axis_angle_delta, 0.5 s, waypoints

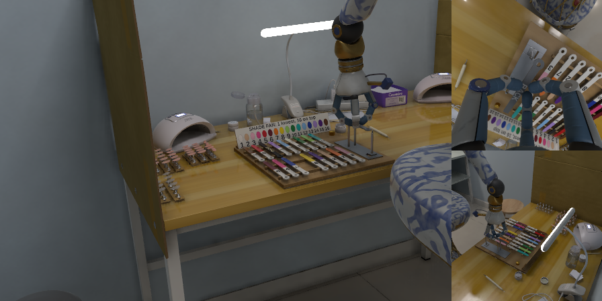R 470 68 84, 1 -10 -99, -9 99 -10, 11, tips 0 -16 134, 9 7 132, -11 7 132. Base. Camera -647 690 477, 92 -22 -33, -26 -96 -8

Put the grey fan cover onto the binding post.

position: 0.1 -1.1 -1.0; rotation: 0.03 -0.36 0.93 1.4; gripper: 0.7; thumb: 0.0 0.3 -0.2; index: -0.1 -0.2 0.0; middle: 0.0 -0.1 0.0
base: 0.1 0.0 0.0
